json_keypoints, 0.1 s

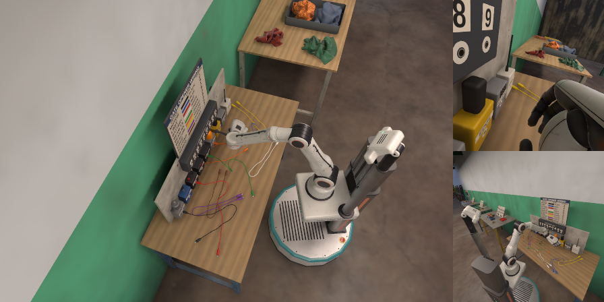R 570 -413 101, 26 -29 -92, -50 -86 13, 13, tips 24 42 155, 25 91 156, 9 61 105, -14 57 94, -31 55 84. Base. Camera 560 721 1819, 2 -50 -87, -100 5 -5
{"arm": {"points": [538.7, -378.2, 211.4, 577.8, -399.4, 98.7, 561.4, -427.6, 103.2], "thumb": [24.0, 42.1, 155.1], "index": [24.6, 91.5, 156.5], "middle": [9.2, 61.3, 105.0], "ring": [-14.4, 57.2, 93.8], "little": [-30.5, 55.5, 84.2]}, "base": [0.0, 0.0, 0.000]}

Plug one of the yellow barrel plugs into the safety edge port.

{"arm": {"points": [506.5, -440.4, 211.3, 550.1, -456.2, 99.4, 531.8, -484.1, 101.2], "thumb": [23.8, 42.0, 154.6], "index": [24.6, 91.3, 156.4], "middle": [9.2, 61.5, 105.2], "ring": [-14.4, 57.3, 93.9], "little": [-29.8, 55.5, 84.6]}, "base": [-0.1, 0.0, 0.000]}
